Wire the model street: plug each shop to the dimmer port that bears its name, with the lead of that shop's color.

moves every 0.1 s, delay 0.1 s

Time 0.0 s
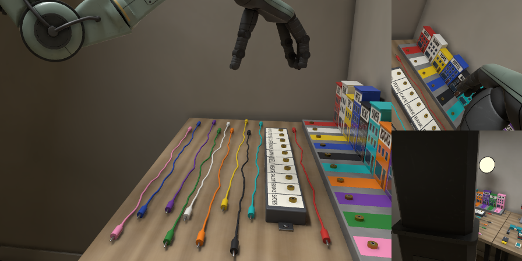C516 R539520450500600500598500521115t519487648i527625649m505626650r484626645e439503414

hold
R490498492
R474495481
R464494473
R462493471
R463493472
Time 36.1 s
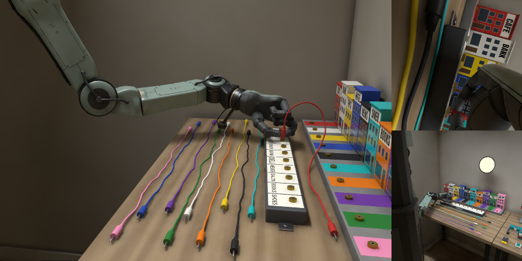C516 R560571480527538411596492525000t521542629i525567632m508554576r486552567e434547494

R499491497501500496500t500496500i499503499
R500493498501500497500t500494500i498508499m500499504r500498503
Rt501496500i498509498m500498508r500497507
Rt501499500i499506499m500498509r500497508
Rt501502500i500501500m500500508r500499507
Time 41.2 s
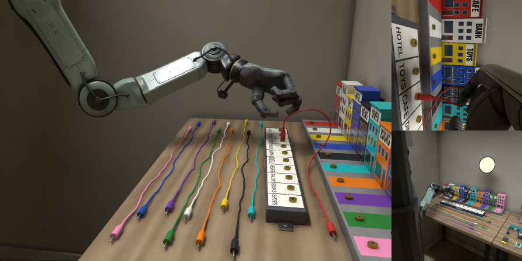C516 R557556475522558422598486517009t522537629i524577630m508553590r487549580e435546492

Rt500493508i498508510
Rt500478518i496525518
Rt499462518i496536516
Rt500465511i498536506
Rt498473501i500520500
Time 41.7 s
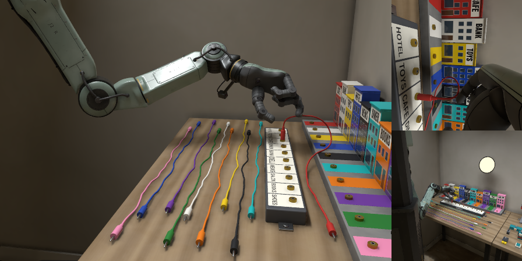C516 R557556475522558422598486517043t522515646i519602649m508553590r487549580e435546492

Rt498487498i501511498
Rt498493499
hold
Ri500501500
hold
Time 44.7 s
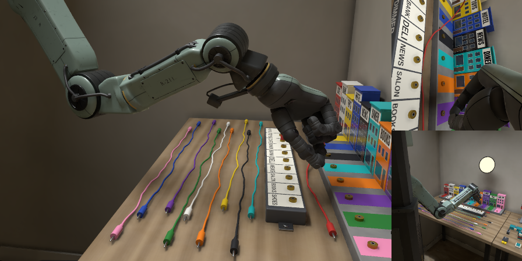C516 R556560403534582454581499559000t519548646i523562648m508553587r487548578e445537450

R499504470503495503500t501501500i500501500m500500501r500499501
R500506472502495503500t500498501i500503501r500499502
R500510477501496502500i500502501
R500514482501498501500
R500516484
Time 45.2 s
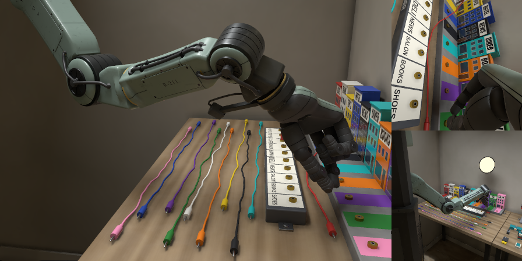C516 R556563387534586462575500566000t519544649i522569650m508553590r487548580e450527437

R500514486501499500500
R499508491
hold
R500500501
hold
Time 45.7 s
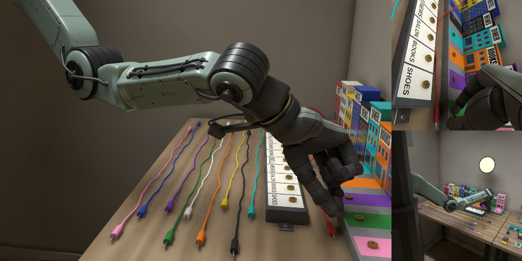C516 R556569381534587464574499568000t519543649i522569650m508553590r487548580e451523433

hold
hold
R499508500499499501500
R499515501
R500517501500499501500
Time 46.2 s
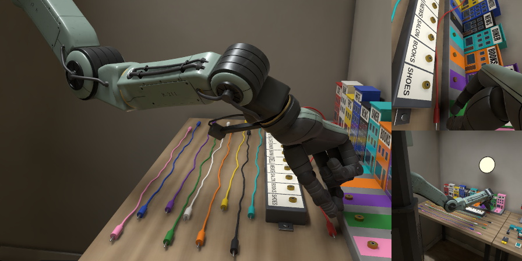C516 R556571381534587463573500568000t519543649i522569650m508553590r487548580e451523433

R500515500
R499511500
R498507499
R492507493500500500500
R484506485t501500500
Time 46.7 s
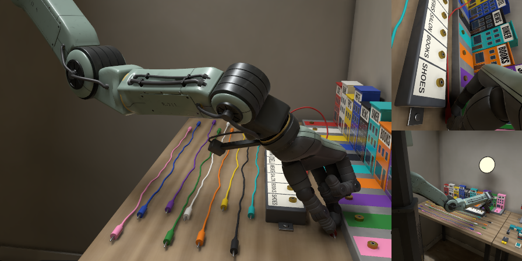C516 R556577381534587463573500569000t519544649i522569650m508553590r487548580e451523433

R475505476
R471501470
R473501473i500497499
R479501479
R488497488i500496499
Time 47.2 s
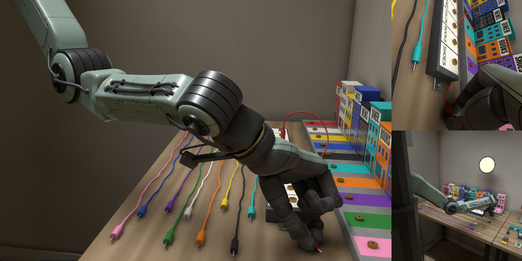C516 R544578369534587463573500569000t520543649i521571651m508553590r487548580e445524428

R496492496t500501499
R500482500
R500475501i500501500
R500482500
hold
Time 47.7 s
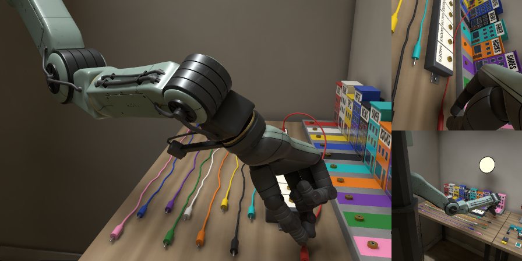C516 R540571367534587463573500569000t520544648i522567650m508553590r487548580e444524426

hold
R500500500
R500498500499501500500t499496500i499503500
R500494501497506499500t499493500i499507500
R501490503495511497500t500493500i499507500
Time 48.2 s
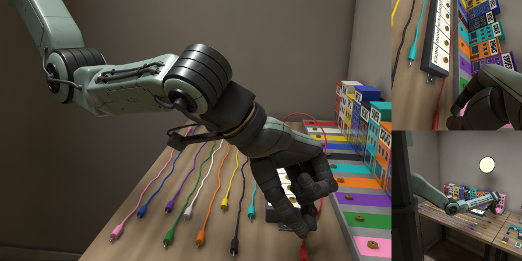C516 R540569366534587463573501568000t520543648i522569650m508553590r487548580e444524426

R501492503492516496500
R501496503491519496500
R501498503490520496500
R501499502490520496500
R502502502490520495500t500500501
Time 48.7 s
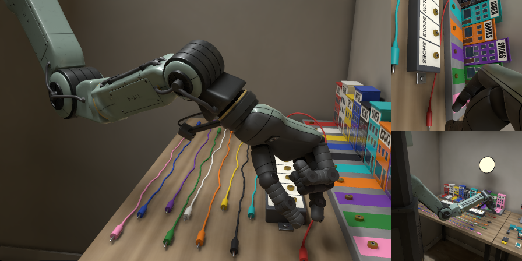C516 R541566367524578442590504542008t520537648i521575650m508553590r487548580e439535440

R502504501490520495500
R501504501490519496500
R502503501490518496500
R502504501491517497500
R502504501492516497500
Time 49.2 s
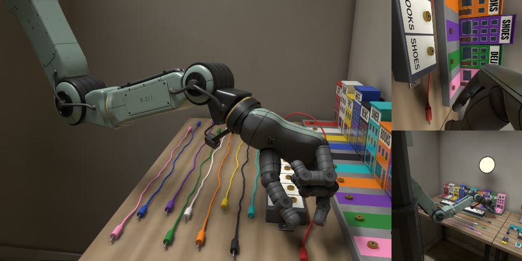C516 R541566366505565424600500506008t520537649i521575650m508553590r487548580e437541452

R502506501492515497500
R502510501492514497500
R502512500493513498500
R502508500496507499500
hold
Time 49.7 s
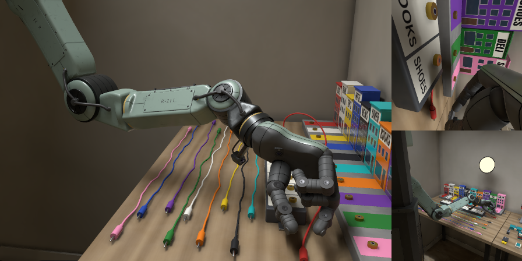C516 R541570366485554417597494478008t520537649i521575650m508553590r487548580e442540456

hold
R499500500500500500500
hold
R500503500
R499512500
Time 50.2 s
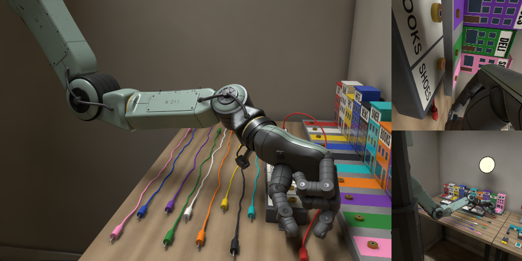C516 R541571366484553417597493477008t520537649i521575650m508553590r487548580e443540457

R499521500
R499522500
R500517500
R500509500
hold
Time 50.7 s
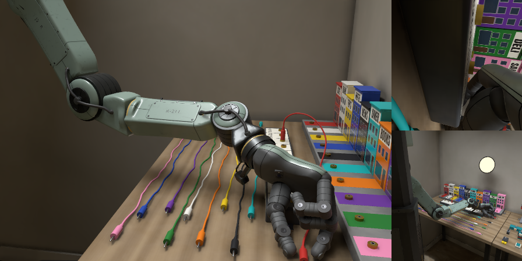C516 R541579366484553417597493477008t518537649i521575650m508553590r487548580e443540457

Rt503499500
Rt504499500
Rt503503500i500499500
R499503500t503505500i500497500
hold
Rt503506500i501495500
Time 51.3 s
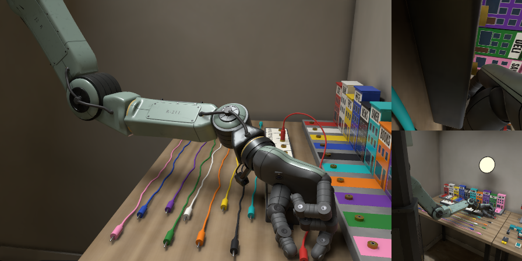C516 R541580366484553416597493477006t517538649i521575650m508553590r487548580e443540457

Rt503505500i501495500
Rt503505500i501494500
Rt502506500i501493500
Ri501492500
Rt502501500i501494499
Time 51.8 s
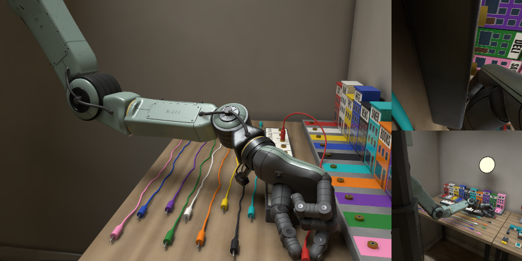C516 R541580366484553416597492477000t518544649i521572652m508553590r487548580e443540457

Rt502507498i502490497m500500498r500500499
Rt503512495i503485494m500499496r500500496
Rt503517494i503481493
R499502500t503515495m500500496r500500496
R499495501i503481493m500500496r500500497
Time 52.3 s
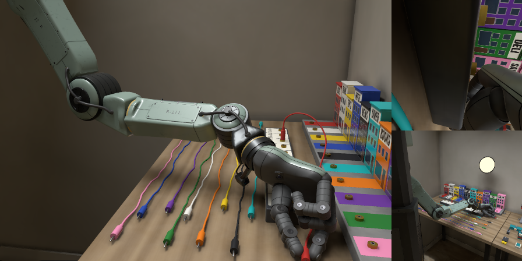C516 R541579366485553416597492477000t518546648i521570651m508552586r487548576e443540456

R500484504t503515495m500500496r500500497
R503470513504501498500t502514496i502485495m500500496r500500497
R505463525508502496500t502509498i502490497m500500496r500501497
R509463539511503495500m500500496r500501497
R513466551513504494500t502511497i502489497m500500496r500501497
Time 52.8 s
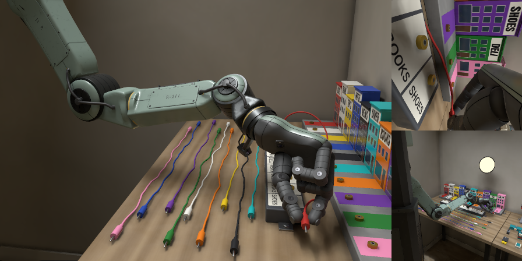C516 R542567374485560421596491475000t518544649i522569651m508552580r487549571e442541459

R515472558515505494500t502513496i502487496m500501497r500501497
R515478561516505493500t502514495i502485495r500501498
R515482561516505493500t502516494i502484494m500501499r500502499
R515485561517505493500t502517494i502483494r500502499
R515486562518505492500i503483494
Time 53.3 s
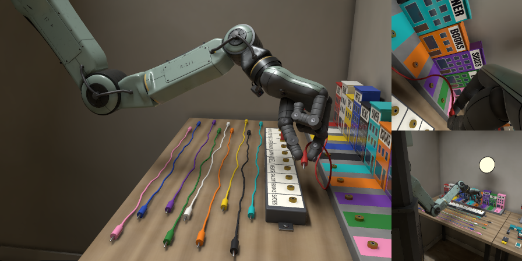C516 R551555407489581443592486464000t518545649i521568651m508554576r487551568e448539466

R514488563518505492500
R514490562518505492500
R515491562518505492500
R515493563519505491500
R514494562519506491500
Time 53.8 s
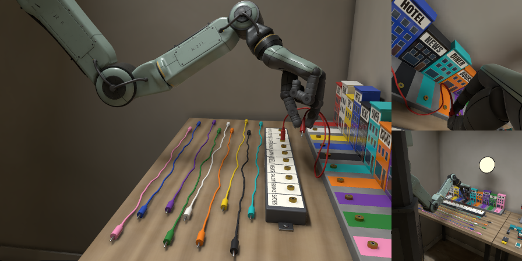C516 R560550443500596473586486451000t518545649i522569651m508554576r487552567e454536475

R514495561518505492500
R514496562518505492500t503515495i502486495
R513499562518505492500t503516495i502484494
R513500561517504492500t503517494i503483494
R514502561517504492500
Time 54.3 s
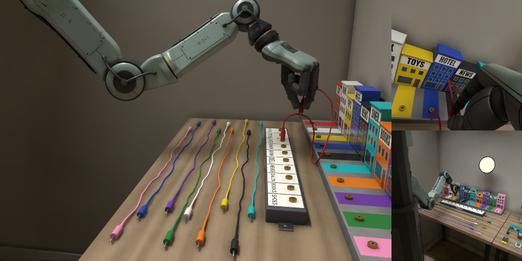C516 R569548479516599506578491438000t518545649i521568651m508554576r487552567e457534484

R514504562517504492500
R514508561516504493500
R515512559515504493500
R520520553513504493500
R523527544511503494500
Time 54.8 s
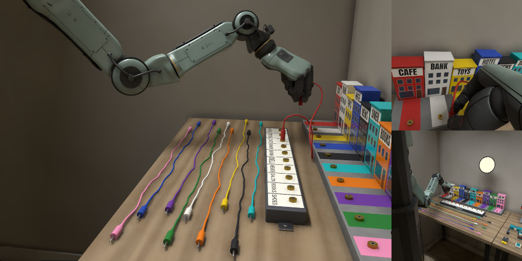C516 R578552514531590532572500431000t518545649i522569651m508554576r487552567e457533495

R525528527507502496500
R523524511503501498500
R513514501501500499500
hold
Rt503514496i502485495
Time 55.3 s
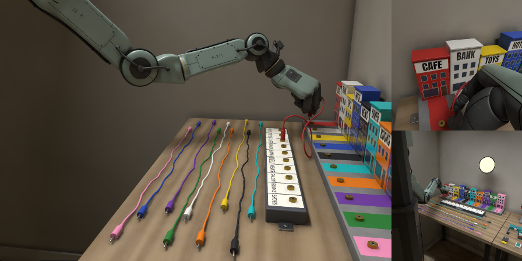C516 R589564525535585539570504429000t518545649i522569651m508554576r487552567e462527499

Rt502509497i501489496
Rt502508498i501491497
hold
R501500499r500499501
hold
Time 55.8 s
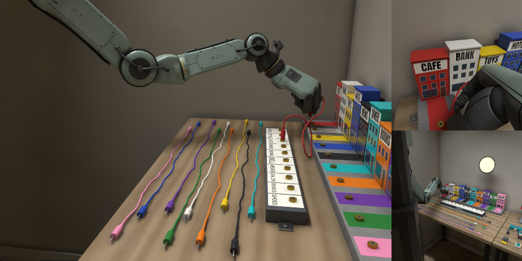C516 R589564524536585539570503429000t519544649i522569651m508554576r487552567e462528499

hold
R501500501
R505500508
R509499514
R508501512
R503504506
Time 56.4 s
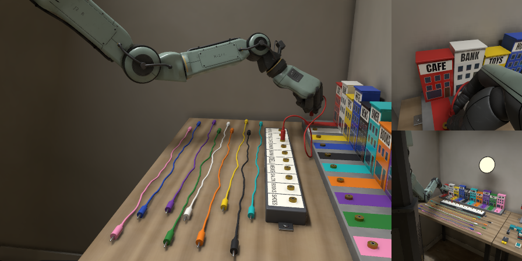C516 R591564527536585539570503429000t519544649i522569651m508554576r487551568e464525501

R501505502
R500505500
R500505500
R500504500
R500502500
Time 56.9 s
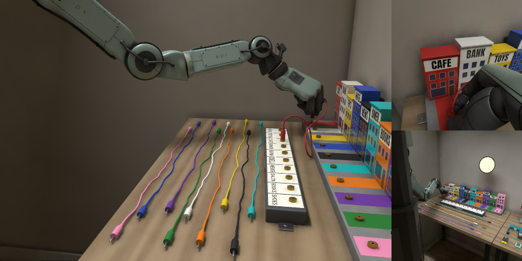C516 R592566529536585539570503429000t519544649i522569651m508554576r487551568e465524502

hold
hold
hold
R499503501498500499500t501512496i501487496m500500501
R499506501497500498500t502517495i502483494
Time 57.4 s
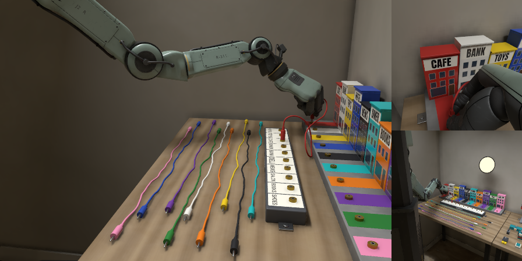C516 R592567529536585539570503429000t519544649i522569651m508554576r487551568e465524502

R499508501t502520493i503480492
R499509500t502523492i504477491m500500499r500500499
R500509500500500500500t503525490i505475489
Rt503528489i505472488
Rt503529488i505471487
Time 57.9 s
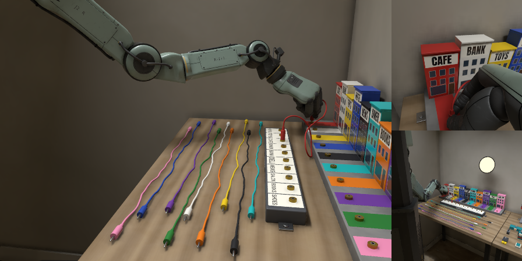C516 R592568529538585537570499429000t519545649i522568650m508554576r487551568e464525502

R500505500r500501500
hold
hold
R500506500
R500508500
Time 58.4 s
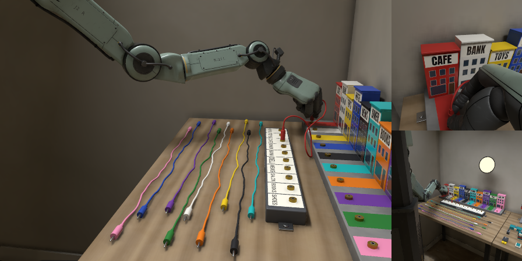C516 R592568529538585537570499429000t519545649i524568651m508554576r487552567e464525502

R500512500
R499515500
R500513502
R500505504t507517492
R499499504
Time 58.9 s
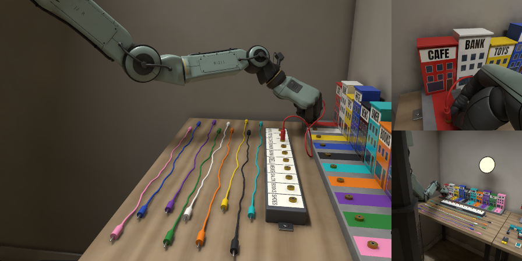C516 R592572527538585537570500429000t514556645i525563649m508554576r487552567e464525502

R500495505t508517493
R500495505
R500496504
R500496503
Rt507511496i501482492m500501497r499501498
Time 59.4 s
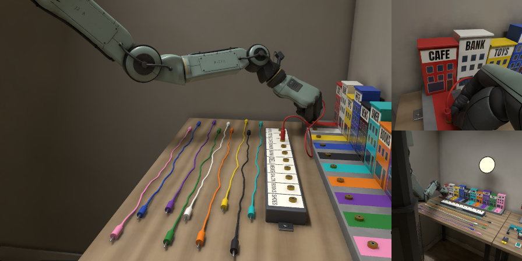C516 R592571528537585537570500429000t514556645i524563650m508554576r487552567e464525502

Rt506506497i501486494
R500499501t506500499i502493497m500499501r500499501
R500501499t506490501i501504500m500498509r501496507
Rt504483503i499512502m500498511r501496512
R500498501t503484503i499513502r500499509
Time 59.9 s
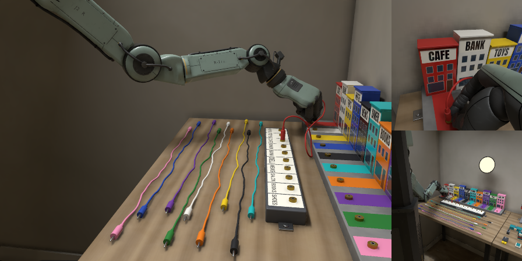C516 R592571528538585537570500429000t515552645i524564649m508553577r486551568e464525501

R502494504499500499500t502488502i498509501m500501508r500500507
R504490506497500498500t501496501i499502500m500500506
R503492504498500498500t501500500m500500504
R501497501
R500500500i499499499
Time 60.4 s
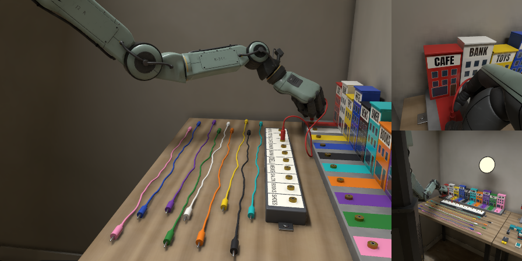C516 R593568529539585535570496429009t519536648i522576651m508552589r487549580e464524503

Rt500501500
hold
Rt500501501
R499500501
hold
hold
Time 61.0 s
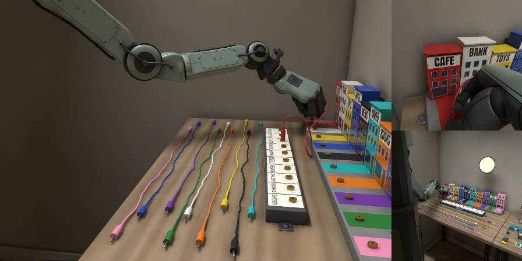C516 R593568529540585535570496429007t519538649i521574650m508552590r487549580e464524503

R500499500
hold
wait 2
R500499501t500504500i500497500
R500497501t500506500i500496500
Rt500506500i500496500
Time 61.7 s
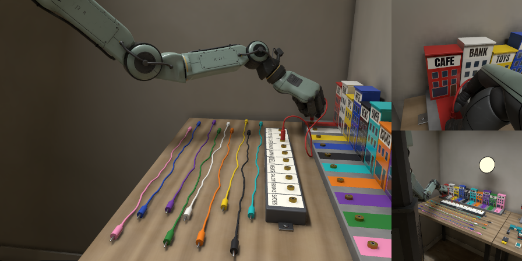C516 R593568530540585535570496429004t519539649i521573650m508552590r487549580e464524503

Rt500506499i500496500
R500501500t500501499i500499500
Rt501511497i502490497m500500498r500500498
R500501500t502520492i503481492m500499496r500500496
R500501500t503528489i505474489
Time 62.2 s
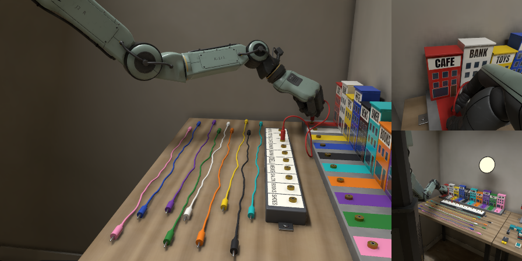C516 R593567530540585535570496429000t520544649i522570650m508552589r487549579e464524503

R500501499i505475489m500500496r500500496
R500501498m500500496r500500497
R500502498m500500496r500500497
R500503499m500500496r500501497
hold
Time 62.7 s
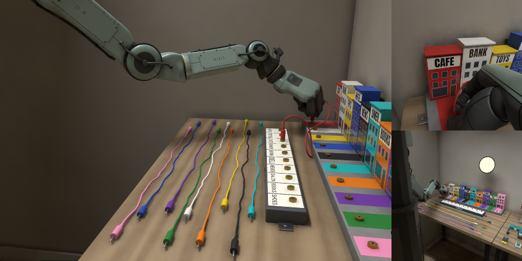C516 R593568530540585535570496429000t520545648i522569650m508552582r487549573e464524503

Rm500500496r500501497
hold
Rm500501497r500501497
hold
R499505500
R499508500m500501499r500501499
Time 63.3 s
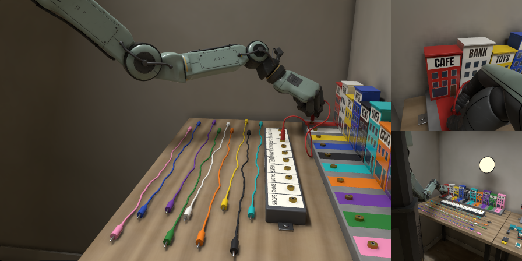C516 R593568530540585535570496429000t520545648i522569650m508553577r487551568e464524503

R499510500
R499513500
R499514500
R499515500
R499515500
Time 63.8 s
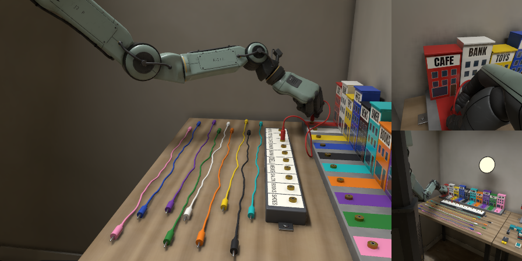C516 R593568530541584535570496429000t521545648i522569650m508554576r487552568e464525503

hold
R499511500
R499507500
R499506500
hold
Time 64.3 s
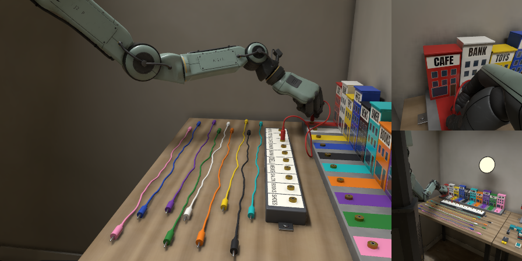C516 R593568529540584535570496429000t521545648i522569650m508554576r487552568e464525503

hold
R499503501
R499501501
R499504501
R499508500
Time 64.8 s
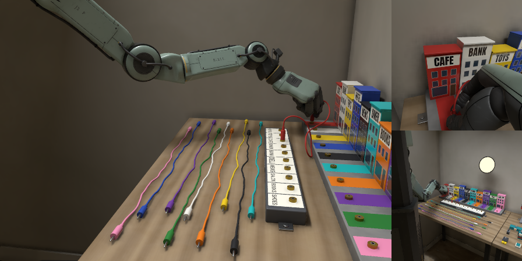C516 R593568530540585535570496429000t521545648i522569650m508554576r487552568e464525503

R498512500
R499515500
R499516501
R498516501
R498516501
